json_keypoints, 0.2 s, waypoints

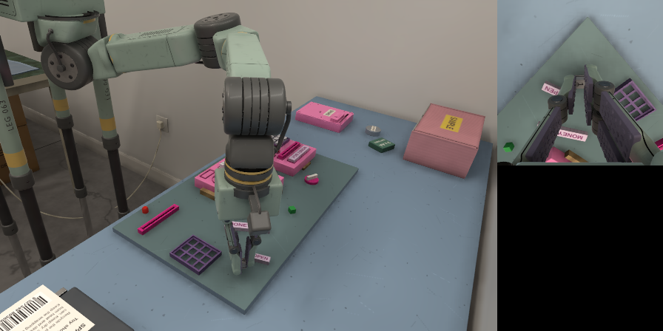R 806 -141 48, 0 0 -100, -71 -71 0, 9. Base. Camera 1010 -476 451, -45 73 -52, 83 55 6
{"arm": {"points": [805.1, -140.8, 168.1, 815.9, -130.3, 48.2, 795.3, -150.9, 48.1]}, "base": [0.0, 0.0, 0.000]}

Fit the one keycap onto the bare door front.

{"arm": {"points": [791.0, -120.4, 195.4, 799.9, -105.4, 75.9, 785.4, -128.6, 75.0]}, "base": [0.0, 0.3, 0.000]}
